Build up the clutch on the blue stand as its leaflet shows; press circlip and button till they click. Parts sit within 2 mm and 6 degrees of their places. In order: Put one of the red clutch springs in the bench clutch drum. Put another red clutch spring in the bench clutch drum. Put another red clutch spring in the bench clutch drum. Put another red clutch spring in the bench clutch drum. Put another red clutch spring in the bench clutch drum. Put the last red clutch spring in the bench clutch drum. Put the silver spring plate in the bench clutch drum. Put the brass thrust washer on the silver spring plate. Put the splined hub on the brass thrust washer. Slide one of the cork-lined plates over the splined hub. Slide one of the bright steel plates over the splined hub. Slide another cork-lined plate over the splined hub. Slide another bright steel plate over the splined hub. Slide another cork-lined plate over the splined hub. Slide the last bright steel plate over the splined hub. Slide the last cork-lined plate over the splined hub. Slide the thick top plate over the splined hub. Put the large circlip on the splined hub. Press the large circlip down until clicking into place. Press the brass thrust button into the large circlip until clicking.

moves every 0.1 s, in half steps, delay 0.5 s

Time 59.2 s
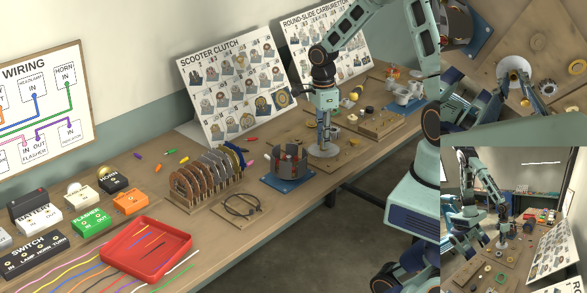C532 R568730622506600493479509597023e605594589

R480412478503500501500
R457442457503500503500e504476455
R439472435503500503500
R429492426503500503500
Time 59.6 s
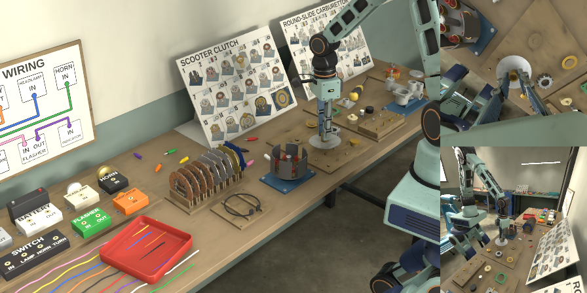C532 R568719622506600493479508597023e608591584

R427498423504498505500
R430500426504498505500
R432502429502500506500
R443506440502500504500
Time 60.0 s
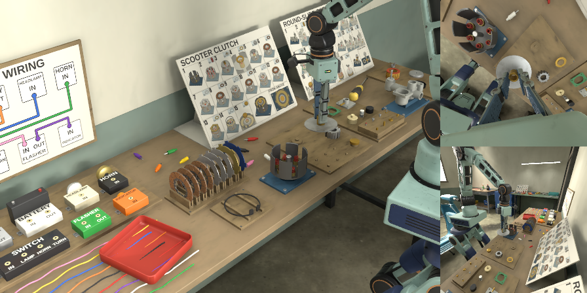C532 R562704615505600495479506598023e611583572

R456512454502500504500
R475516474
R492518491
R500512500
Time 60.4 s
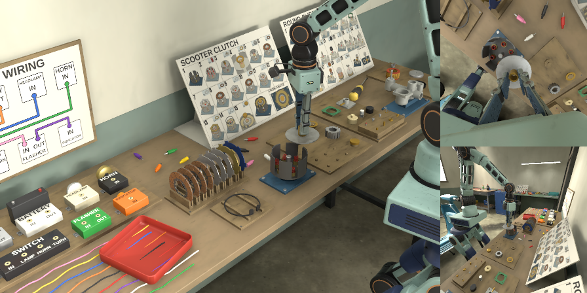C532 R546704599502600499478502597023e606582565

hold
R500498500
hold
hold
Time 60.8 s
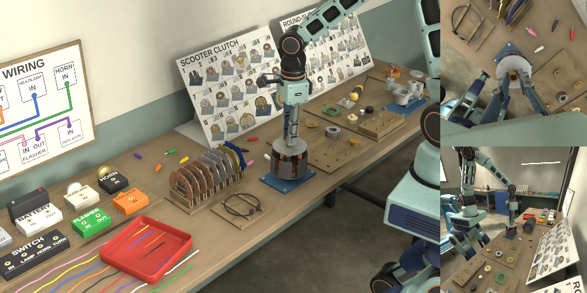C532 R538707590500600500478500598023e601582564

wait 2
R500510500
R498522501
R500528500
R500526500
R500526500
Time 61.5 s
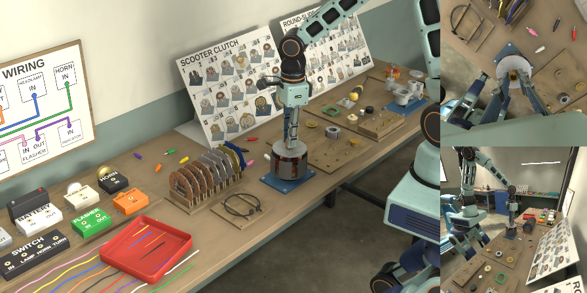C532 R538708591500600500478500598023e601583565

R502526499
R502522499
R500516500
R500510500
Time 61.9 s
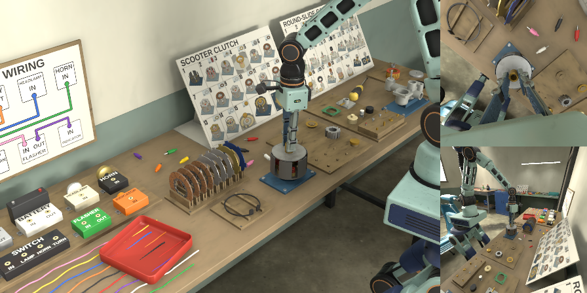C532 R538712591500600500478501598023e599584567

R500502500
hold
hold
R500500500500500500510
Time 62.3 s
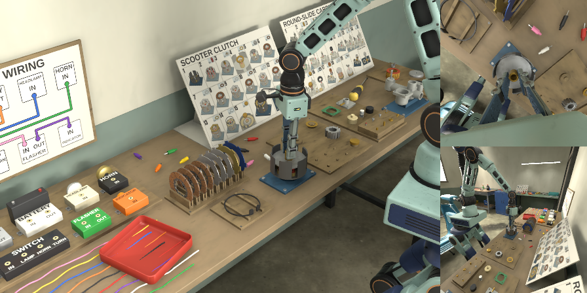C532 R538718591500600500478500598023e596586570

R500498500500500500509
hold
hold
hold
hold
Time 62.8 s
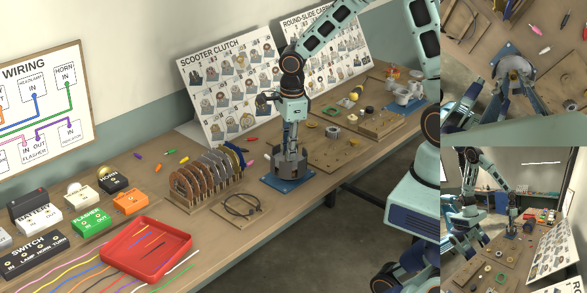C532 R538719591500600500478500598023e596587571

hold
R500482500
R502462504500500500524
R510450524
R519452548
R528472575500500500500
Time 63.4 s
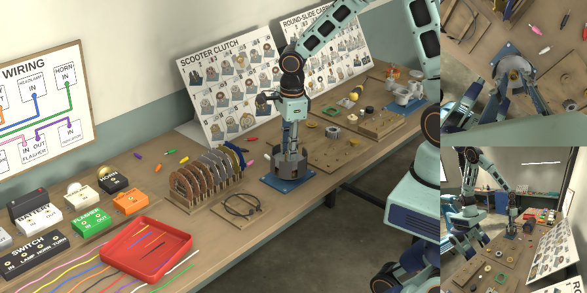C532 R538718591500600500478500598033e596586571

R536498587
R539510594e516516546
R540508596e516518547
R540508596e513520545
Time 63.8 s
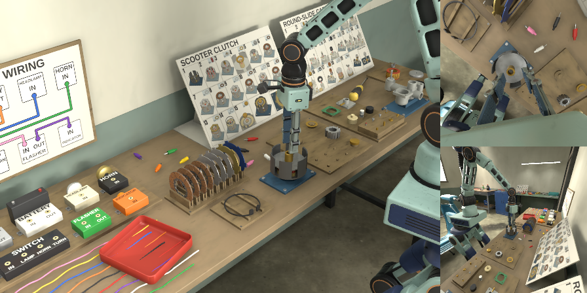C532 R540710594500600500478500598053e599584568

R537508595e512522543
R537508595e513526545
R538508592
R539508594
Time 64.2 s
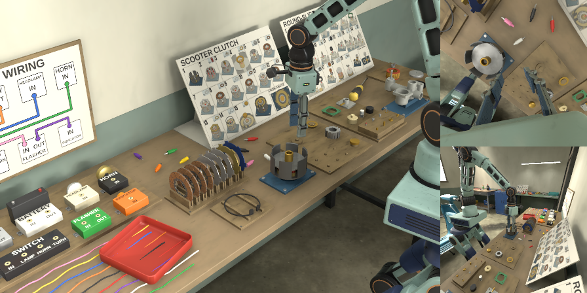C532 R547709613500600499478501598057e604585573

R536510593
R536514593
R535522585
R525538557
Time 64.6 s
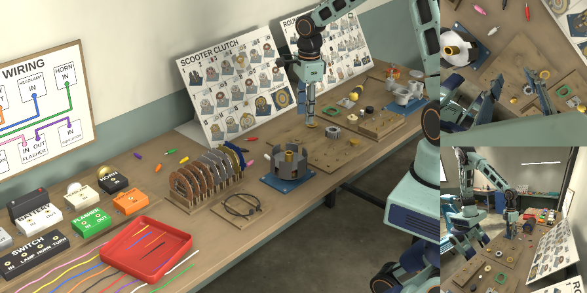C532 R555711634500600499478501597057e607591584

R512548532
R504540514
R502524504
R500510500
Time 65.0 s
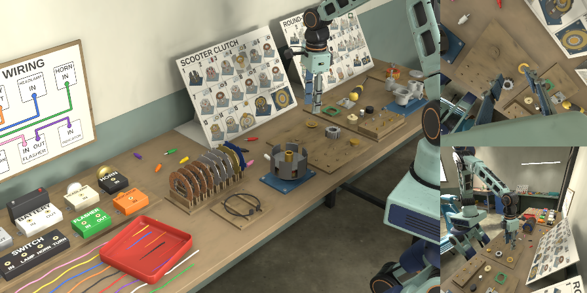C532 R563713654500600499478501598057e609598594

hold
hold
hold
hold
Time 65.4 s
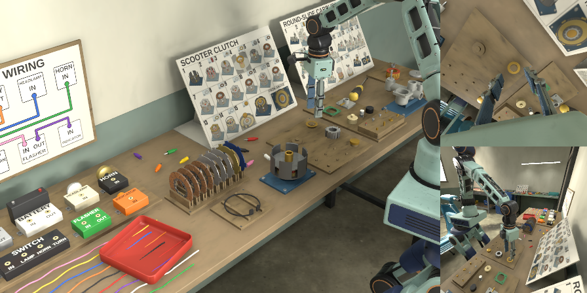C532 R566722661500600499478501597057e610605602

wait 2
R497514499500506500500
R496530500500510500500
R494540501500512500500
R494542501502510499500
R497534499502506499500
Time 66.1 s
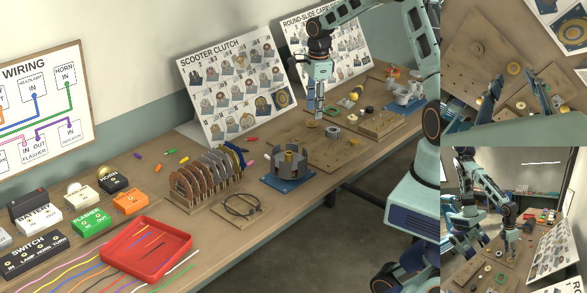C532 R566722661500600500478500598057e609606602

R499520498
R500508500
hold
hold
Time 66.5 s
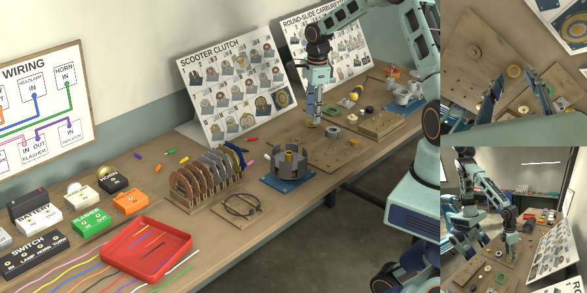C532 R565728661500600500484500599057e607608604

R500500500500500500479
hold
hold
hold
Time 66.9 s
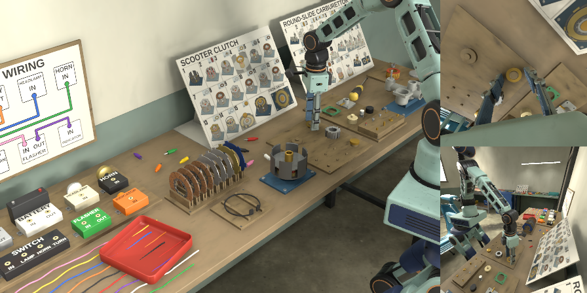C532 R564733661500600500487500599057e606610605

hold
hold
hold
hold
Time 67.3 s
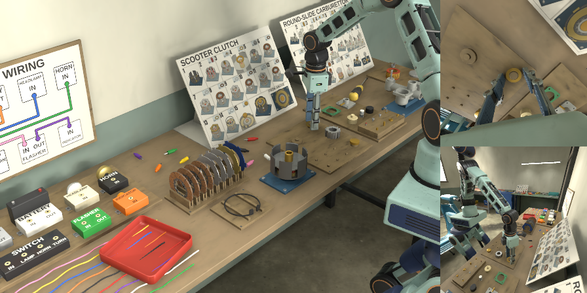C532 R564733661500600500487500599044e606610605

R500480500
R500456500
R500428500
R498412494
R489414470
R479432442
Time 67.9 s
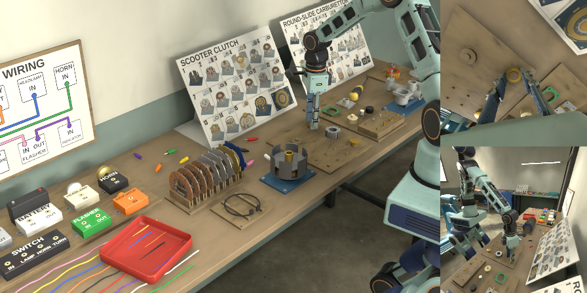C532 R564733661500600500487500599039e606610605

R469462420
R461486406
R460496398e494468457
R462496399e494472457
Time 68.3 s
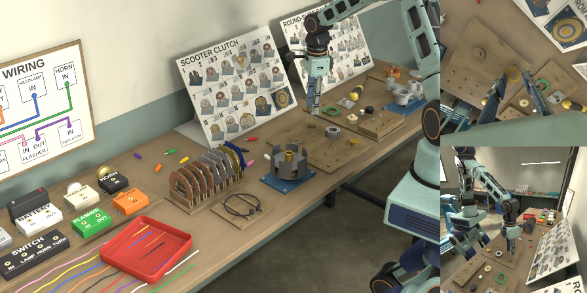C532 R564716660500600501487499599039e608603600

R463496400
R461498399
R461496399498500501500
R462496399
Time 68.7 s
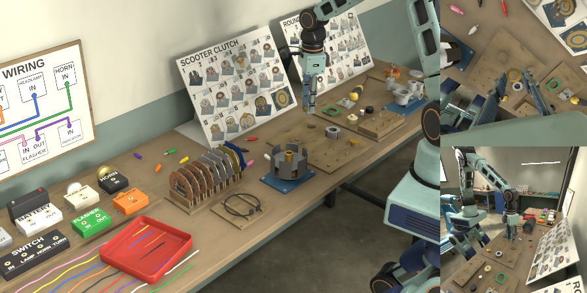C532 R557709641500600501487499599039e607593588

R461496399
R463498405
R469504418
R477510436
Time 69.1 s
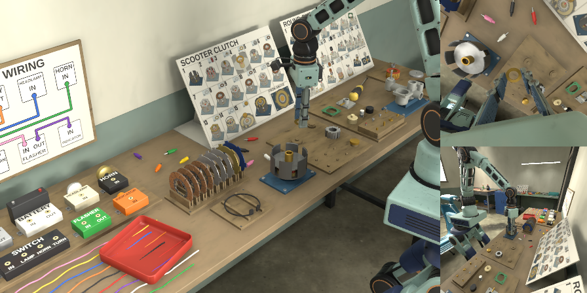C532 R549709619500600501487499599039e605587577

R486516463
R494518485
R498512496498500501500
R500504500
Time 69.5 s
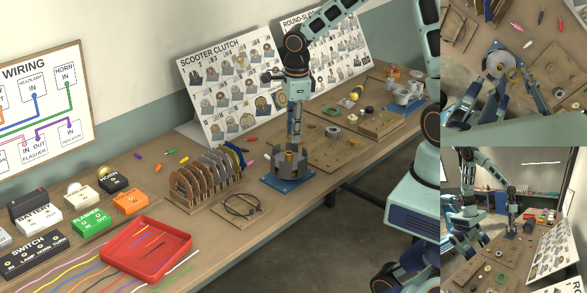C532 R541708598500600501487499599039e602584568

hold
hold
hold
hold
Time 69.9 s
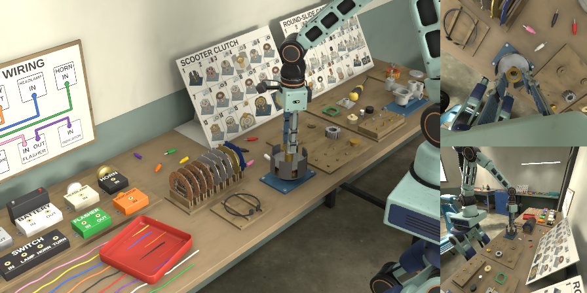C532 R538712591500600501487499599039e599584566

hold
R500512500
R502522499
R502526499
R500524500
R500524500
R500526500
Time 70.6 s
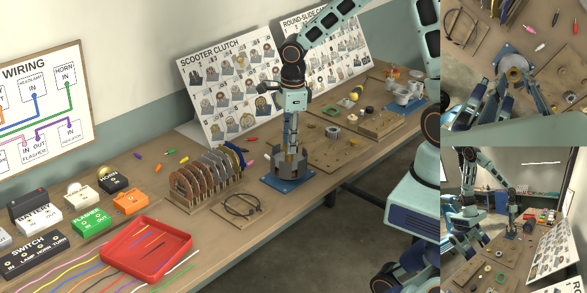C532 R538712591500600500487500599039e599584567

R500526500
R502522499499500498506
R502512499
hold
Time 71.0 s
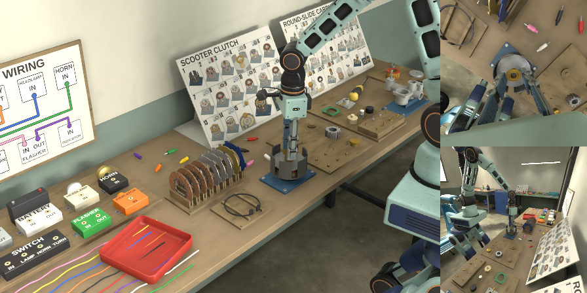C532 R538717591500600500487500599039e597586569

hold
R500502500498500501510
R500498500498500501509
R500496500500500500500
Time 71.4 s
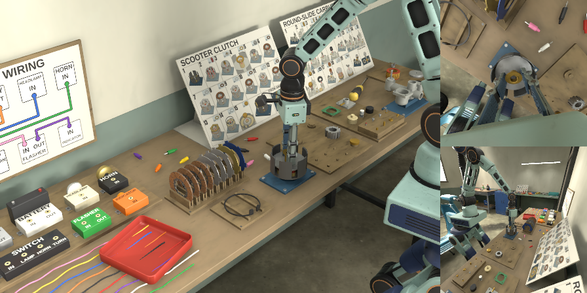C532 R538721591500600500487500599038e594587571

hold
hold
hold
hold
hold
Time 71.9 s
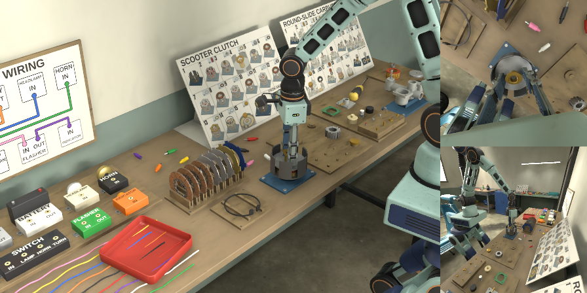C532 R538721591500600500487500599048e595587571

R500480500
R503458503500500500519
R515442520
R528440540500502500500
R547466562500506500500
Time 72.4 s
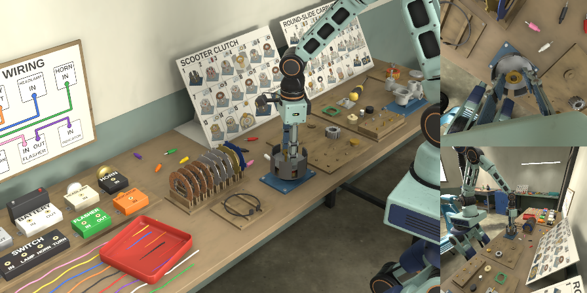C532 R538721591500600500487500599047e595587571

R560494578500506500500
R565510585499506498500
R566510587499506498500
R566510587500506500500
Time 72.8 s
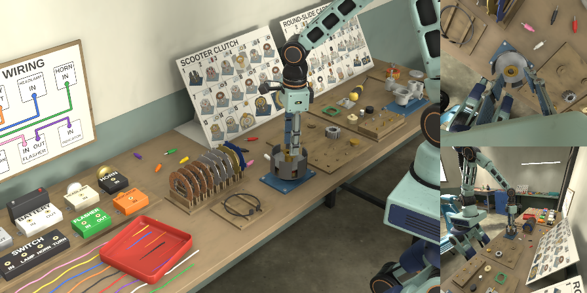C532 R540711593500600500487500599061e599584567

R568510586502506499500e527512536
R568508586502506499500
R565510585502506499500
R565514585502506499500
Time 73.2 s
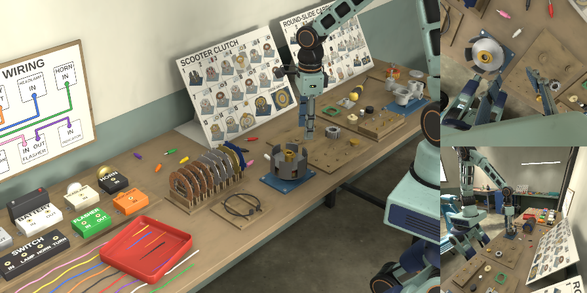C532 R553709610500600500492500600066e606583569

R560520578502506499500
R545534559502506499500
R526548535
R512544517
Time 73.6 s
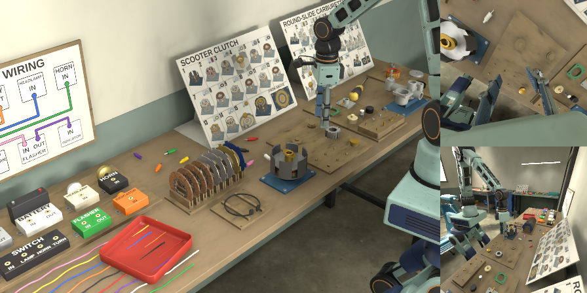C532 R568711629500600499496501600066e611586577

R503528503
R499514498
hold
hold
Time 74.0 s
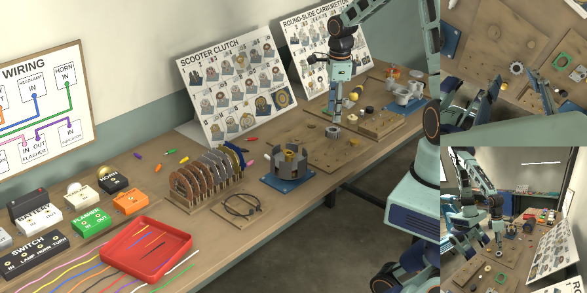C532 R579717644500600499500501600066e615591586

hold
hold
hold
hold
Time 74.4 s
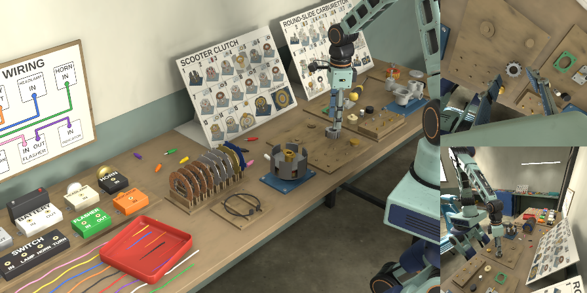C532 R580723645500600500500500600066e615594591

R498512501500502500500
R496528502500504500500
R494538502500504500500
R496538500500504500500
R498528501
R500518500
R500508500
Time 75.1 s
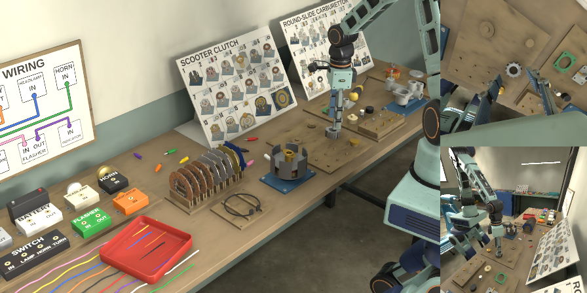C532 R580724645500600500501500600066e614595591

hold
R500500500
R500500500500500500474
hold
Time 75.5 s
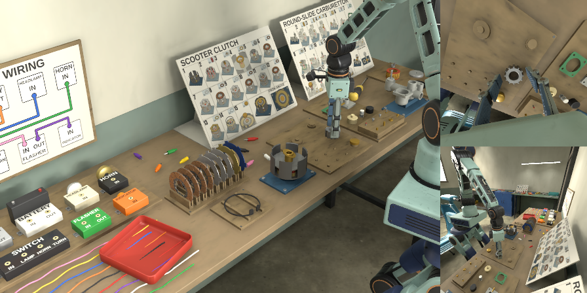C532 R579731645500600500503500600066e612598595

hold
hold
hold
hold
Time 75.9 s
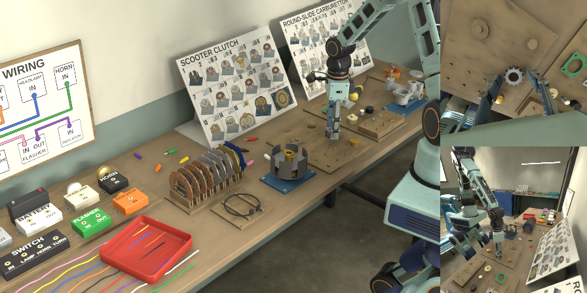C532 R579732645500600500503500600066e612599596

hold
hold
R500482500
R500460500
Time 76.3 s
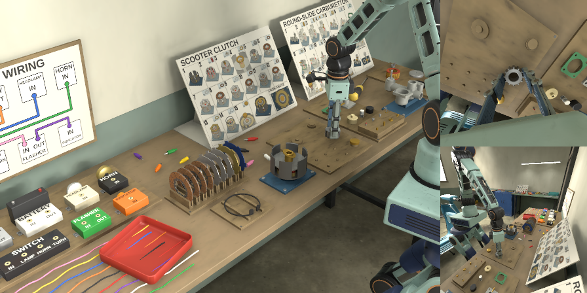C532 R579732645500600500503500600048e612599596

R500430500
R499412498
R489406485
R476416469
R456448445
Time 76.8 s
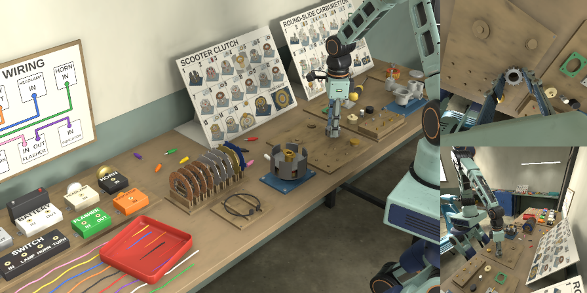C532 R579730645500600500503500600048e612598595

R444478426
R438492418
R437494416
R435496417
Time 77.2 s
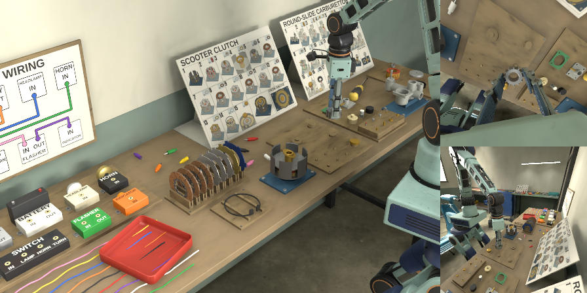C532 R577711643500600501503499600048e615590585

R436496419
R438496418
R437494416
R438496418e485496485
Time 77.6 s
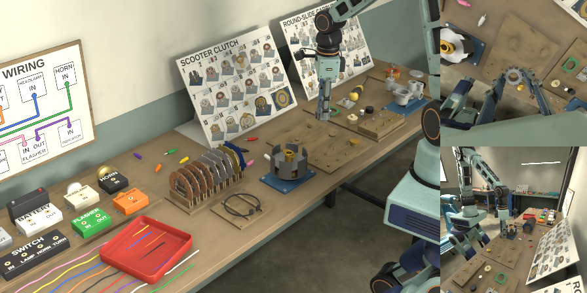C532 R565706627500600501503499600048e611585575

R442498423
R452502436
R461508450
R476516471
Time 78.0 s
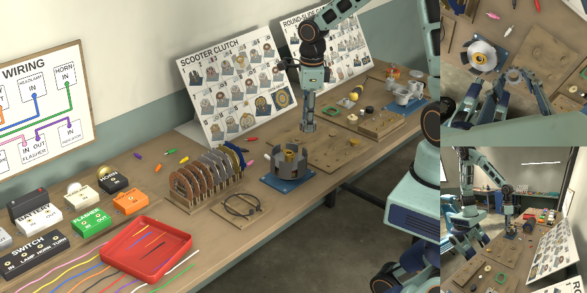C532 R552706609501600501503499600048e607582568

R491518489
R499512498499498503500
R500502500
hold
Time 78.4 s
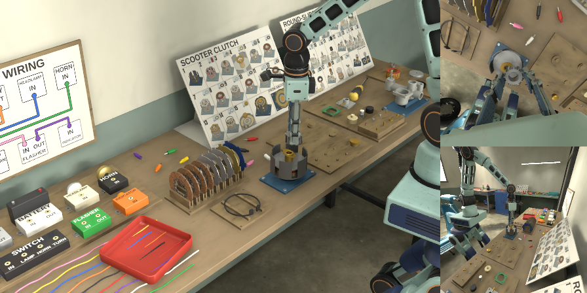C532 R540706593501600501504499600048e602582564

hold
hold
hold
hold
